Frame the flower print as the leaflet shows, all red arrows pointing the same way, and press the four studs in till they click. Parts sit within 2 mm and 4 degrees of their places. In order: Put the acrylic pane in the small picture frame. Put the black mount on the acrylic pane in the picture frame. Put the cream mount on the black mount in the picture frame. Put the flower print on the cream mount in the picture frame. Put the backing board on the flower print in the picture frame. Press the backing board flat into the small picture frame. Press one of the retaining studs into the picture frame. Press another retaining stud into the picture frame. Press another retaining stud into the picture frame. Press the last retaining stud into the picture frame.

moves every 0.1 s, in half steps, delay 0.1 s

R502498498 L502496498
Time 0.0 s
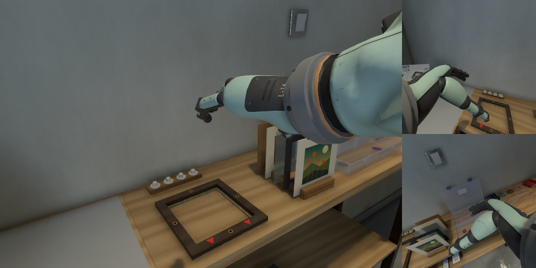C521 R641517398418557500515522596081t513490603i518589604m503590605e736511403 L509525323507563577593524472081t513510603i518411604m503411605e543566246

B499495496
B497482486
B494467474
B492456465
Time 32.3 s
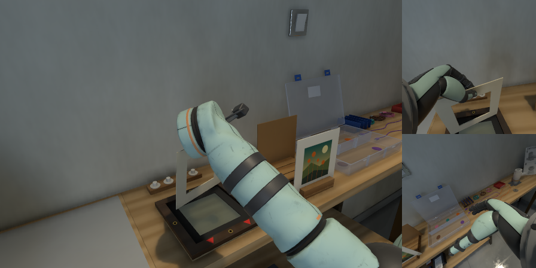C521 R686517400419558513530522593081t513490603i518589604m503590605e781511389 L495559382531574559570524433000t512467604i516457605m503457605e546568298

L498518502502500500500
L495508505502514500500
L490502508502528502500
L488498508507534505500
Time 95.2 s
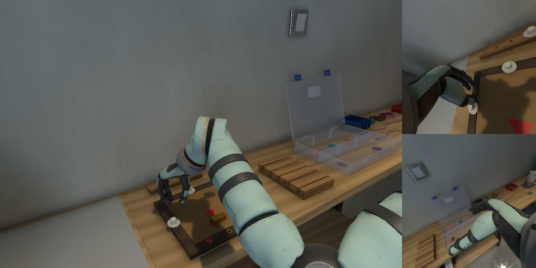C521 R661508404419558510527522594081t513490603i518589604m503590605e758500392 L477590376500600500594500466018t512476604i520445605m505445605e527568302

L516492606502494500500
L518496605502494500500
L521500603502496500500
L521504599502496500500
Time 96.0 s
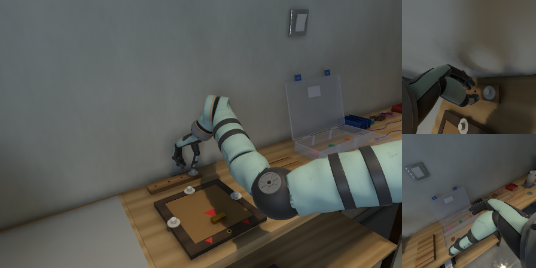C521 R661508404419558510527522594081t513490603i518589604m503590605e758501392 L483590418500600499596499473018t512476604i520445605m506445605e528565342

hold
hold
L514508502
L521520506500498500500
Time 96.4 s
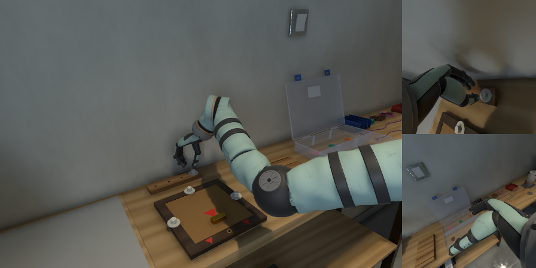C521 R661508404419558510527522594081t513490603i518589604m503590605e758501392 L483591419500600500596500472018t512476604i520445605m506445605e528565343

L518522503
L508518499t500498500i500502500m500503500
L504510499t500496500i500504500m500505500
L502504498i500504500m500505500
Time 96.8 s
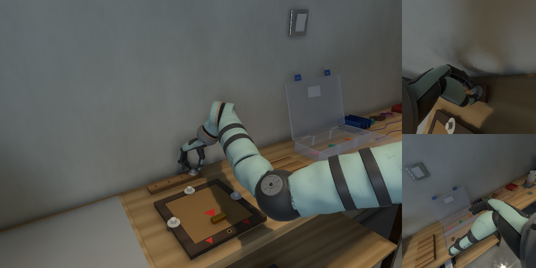C521 R661508404419558510527522594081t513490603i518589604m503590605e758501392 L486596420500600500596500473017t512476604i520446605m506446605e530568343

L502502498t500496500i500504500m500505500
L502502498t500496500i500504500m500505500
L502502498t500496500i500505500m500505500
L502504498t500495500i500502500m499500500
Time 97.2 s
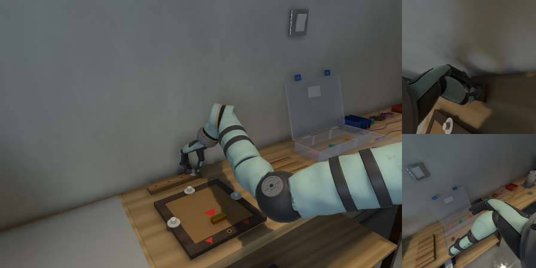C521 R661508404419558510527522594081t513490603i518589604m503590605e758501392 L486597420500600500596500473009t513472605i520450605m506451605e530568343

L500506498t500496499i499501499m500501499
Lt501492497i499503498m500503498
Lt502489496i498505498m500506497
hold
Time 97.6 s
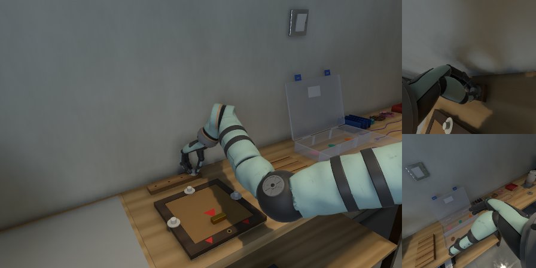C521 R661508404419557510527522594081t513490603i518589604m503590605e758501392 L487597420500600500596500473007t512471605i520451605m506452605e530568343

L500504498
L500496498
L500488498
L500478498
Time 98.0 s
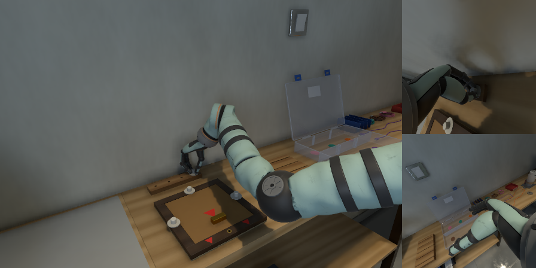C521 R661508404419558510527522594081t513490603i518589604m503590605e758501392 L487597420500600500596500473006t513470604i520451605m506453605e530568343

L503472494
L510468479
L515468460500502500500
L524474433500504500500
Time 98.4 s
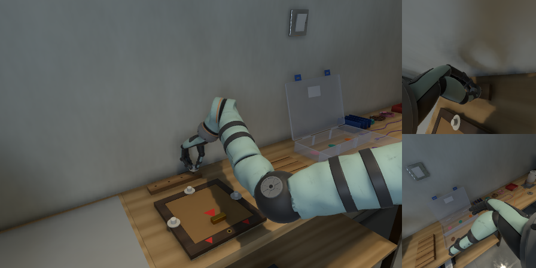C521 R661508404419558510527522594081t513490603i518589604m503590605e758501392 L488591417500600500596500473006t513470604i520451605m506453605e529568342

L532480412500504500500t500490496
L536484401500504500500
L534486398498506500500
L532490398498506498500
